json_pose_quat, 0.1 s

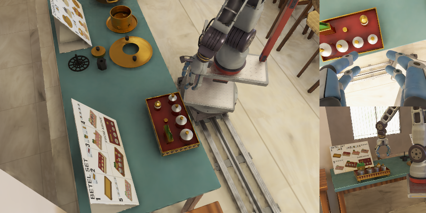R 576 -210 211, 7 -24 -97, -97 -25 -1, 57, tips 18 -37 147, 18 36 146, -18 36 146, -18 -36 146. Base. Camera 1305 -248 1105, -53 -6 -84, -17 99 3
{"arm": {"position": [0.576, -0.210, 0.211], "rotation": [0.075, 0.785, -0.606, 0.103], "gripper": 0.057, "thumb": [0.018, -0.037, 0.147], "index": [0.018, 0.036, 0.146], "middle": [-0.018, 0.036, 0.146], "ring": [-0.018, -0.036, 0.146]}, "base": [0.000, 0.000, 0.000]}

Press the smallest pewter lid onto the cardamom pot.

{"arm": {"position": [0.576, -0.209, 0.213], "rotation": [0.075, 0.785, -0.606, 0.101], "gripper": 0.060, "thumb": [0.018, -0.039, 0.147], "index": [0.018, 0.038, 0.146], "middle": [-0.018, 0.038, 0.146], "ring": [-0.018, -0.038, 0.146]}}
